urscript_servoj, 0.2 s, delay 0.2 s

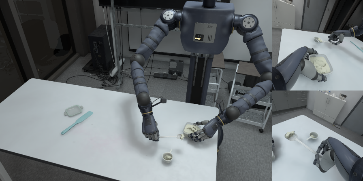R joints 49 28 -57 62 65 -42 16, 667 -147 41, -9 34 -94, 98 20 -2, 0, tips 18 36 107, 19 54 108, 6 43 69, -10 41 61, -21 40 55. L joints 34 32 -62 78 96 -19 12, 552 22 35, -12 -81 -57, -99 15 0, 81, tips 16 2 125, 21 -96 126, 4 -92 125, -12 -90 121, -27 -89 109. Torso joints 714. Camera 1486 27 964, -76 -27 -59, -30 95 -4
servoj([0.8561, 0.4920, -1.0014, 1.0806, 1.1287, -0.7393, 0.2829]) # right
rq_move(255) # right
set_thumb([0.018, 0.036, 0.107]) # right
set_index([0.019, 0.054, 0.108]) # right
set_middle([0.006, 0.043, 0.069]) # right
set_ring([-0.010, 0.041, 0.061]) # right
set_little([-0.021, 0.040, 0.055]) # right
servoj([0.5963, 0.5557, -1.0842, 1.3602, 1.6759, -0.3256, 0.2098]) # left
rq_move(40) # left
set_thumb([0.016, 0.002, 0.125]) # left
set_index([0.021, -0.096, 0.126]) # left
set_middle([0.004, -0.092, 0.125]) # left
set_ring([-0.012, -0.090, 0.121]) # left
set_little([-0.027, -0.089, 0.109]) # left
set_torso([0.714])

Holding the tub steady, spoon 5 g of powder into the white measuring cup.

servoj([0.8244, 0.5051, -0.9931, 1.1479, 0.8253, -0.7519, 0.6941]) # right
rq_move(254) # right
set_thumb([0.018, 0.040, 0.105]) # right
set_index([0.020, 0.049, 0.105]) # right
servoj([0.5973, 0.5555, -1.0854, 1.3598, 1.6748, -0.3261, 0.2122]) # left
rq_move(78) # left
set_thumb([0.016, -0.008, 0.126]) # left
set_index([0.021, -0.091, 0.126]) # left
set_middle([0.004, -0.089, 0.125]) # left
set_ring([-0.012, -0.088, 0.122]) # left
set_little([-0.027, -0.091, 0.109]) # left
